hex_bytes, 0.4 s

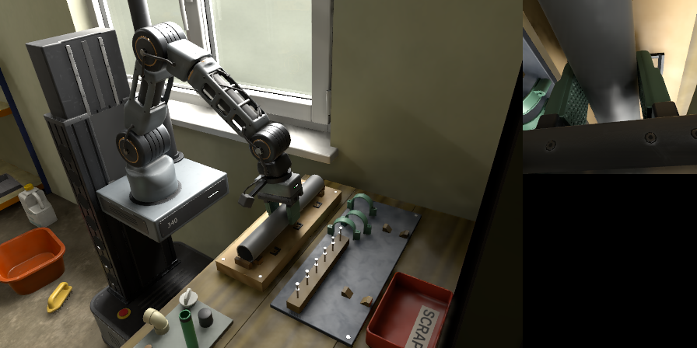R 16 567 750, 12 99 -8, -81 14 56, 45. Base. Camera 612, -4 51 86, 100 7 0

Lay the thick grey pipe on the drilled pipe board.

80080B834800800800677800800800
